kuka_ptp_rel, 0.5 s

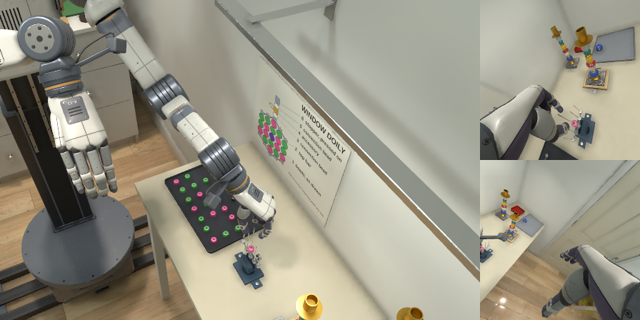R joints 102 2 -81 73 -116 90 -111, 618 91 494, 0 0 -100, 100 0 0, 96, tips 15 -12 123, 21 106 124, 4 106 125, -13 107 122, -28 104 102. L joints 40 20 -10 68 -1 -77 48, 701 388 188, 6 -6 -100, -70 -71 0, 13, tips 15 -27 124, 15 -66 125, 7 -45 63, -10 -41 56, -22 -42 51. Torso joints 846. Camera 1181 33 1095, -57 35 -74, 47 88 6

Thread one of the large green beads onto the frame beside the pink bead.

R: PTP_REL {A1 0.05, A2 -0.07, A3 0.03, A4 -0.21, A5 0.05, A6 -0.01, A7 -0.14}
L: PTP_REL {A1 -8.10, A2 1.72, A3 0.17, A4 12.37, A5 -1.82, A6 -7.20, A7 4.49}
L: GRIP(13.0)
L: SET_middle({middle_x 0.1, middle_y 1.9, middle_z 8.8})
L: SET_ring({ring_x 0.1, ring_y 1.1, ring_z 6.1})
L: SET_little({little_x 0.7, little_y 2.3, little_z 7.8})
SET_torso({t1 -0.8})
